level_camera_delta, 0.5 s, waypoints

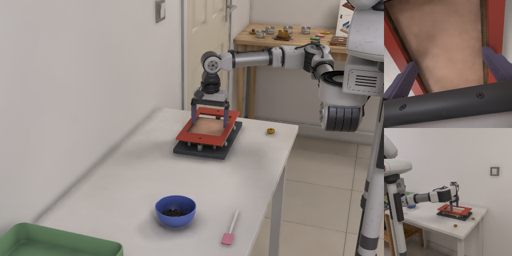R 65 758 1760, -1 100 1, -96 -1 28, 104. Base. Camera 825, 0 41 91, 100 0 0

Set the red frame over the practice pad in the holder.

R503501498500500500506 B500500500
